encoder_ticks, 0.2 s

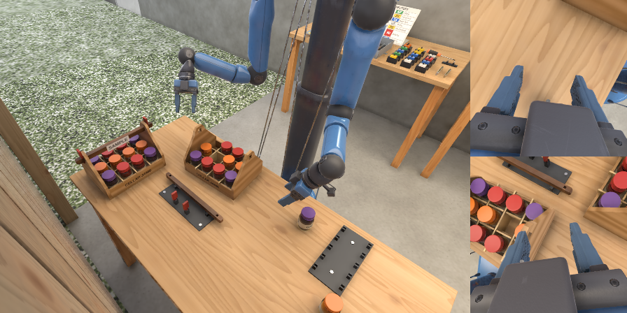R joints 38 -8 123 40 -102 -65, 418 -299 1076, 49 42 -77, 65 -76 0, 57. L joints 24 -6 105 31 -100 -90, 408 239 969, 17 -48 -86, -94 -33 0, 68. Torso joints 845. Base. Camera 996 540 1759, -53 -50 -69, -69 72 1
2476,1958,3446,2504,887,1306,57,2324,1979,3245,2403,907,1027,68,845,0,0,2048

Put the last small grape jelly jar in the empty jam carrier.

2476,1958,3446,2503,887,1306,57,2453,1996,3186,2445,864,901,68,845,0,0,2048
